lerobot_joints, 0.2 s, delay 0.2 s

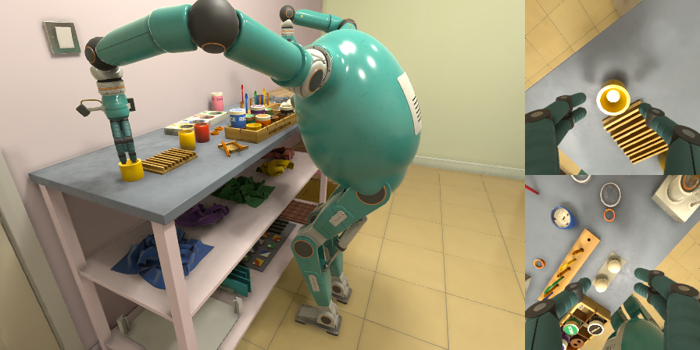R joints 142 108 -94 120 -65 102 2, 373 -364 1043, 0 -1 -100, -77 -64 1, 60, tips 0 -39 145, 12 38 147, -12 38 146. L joints 43 114 -30 89 -68 79 -36, 419 566 917, -1 0 -100, 81 -59 0, 74, tips 0 46 145, 12 -45 147, -12 -45 147. Torso joints 398. Base. Camera -236 1030 1167, 44 -80 -41, -88 -47 -3
{"right_j1.pos": 142.4, "right_j2.pos": 108.4, "right_j3.pos": -93.8, "right_j4.pos": 120.0, "right_j5.pos": -65.1, "right_j6.pos": 102.0, "right_j7.pos": 2.4, "right_grip.pos": 48, "right_thumb_x.pos": 0.0, "right_thumb_y.pos": -39.0, "right_thumb_z.pos": 145.2, "right_index_x.pos": 11.5, "right_index_y.pos": 38.4, "right_index_z.pos": 146.6, "right_middle_x.pos": -11.5, "right_middle_y.pos": 38.0, "right_middle_z.pos": 146.2, "left_j1.pos": 43.2, "left_j2.pos": 113.5, "left_j3.pos": -30.2, "left_j4.pos": 89.3, "left_j5.pos": -67.8, "left_j6.pos": 79.4, "left_j7.pos": -35.9, "left_grip.pos": 58, "left_thumb_x.pos": 0.0, "left_thumb_y.pos": 46.0, "left_thumb_z.pos": 145.4, "left_index_x.pos": 11.5, "left_index_y.pos": -44.6, "left_index_z.pos": 146.5, "left_middle_x.pos": -11.5, "left_middle_y.pos": -44.9, "left_middle_z.pos": 146.6, "t1.pos": 397.7, "forward.pos": 0.0, "left.pos": 0.0, "turn_left.pos": 0.0}

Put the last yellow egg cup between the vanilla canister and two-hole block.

{"right_j1.pos": 142.4, "right_j2.pos": 108.4, "right_j3.pos": -93.8, "right_j4.pos": 120.1, "right_j5.pos": -65.1, "right_j6.pos": 102.0, "right_j7.pos": 2.5, "right_grip.pos": 48, "right_thumb_x.pos": 0.0, "right_thumb_y.pos": -38.6, "right_thumb_z.pos": 145.3, "right_index_x.pos": 11.5, "right_index_y.pos": 38.7, "right_index_z.pos": 146.6, "right_middle_x.pos": -11.5, "right_middle_y.pos": 38.7, "right_middle_z.pos": 146.3, "left_j1.pos": 42.7, "left_j2.pos": 112.5, "left_j3.pos": -30.4, "left_j4.pos": 89.7, "left_j5.pos": -68.7, "left_j6.pos": 78.3, "left_j7.pos": -35.3, "left_grip.pos": 50, "left_thumb_x.pos": 0.0, "left_thumb_y.pos": 41.0, "left_thumb_z.pos": 145.3, "left_index_x.pos": 11.5, "left_index_y.pos": -39.6, "left_index_z.pos": 146.5, "left_middle_x.pos": -11.5, "left_middle_y.pos": -39.9, "left_middle_z.pos": 146.6, "t1.pos": 397.7, "forward.pos": -0.2, "left.pos": -0.2, "turn_left.pos": 0.0}
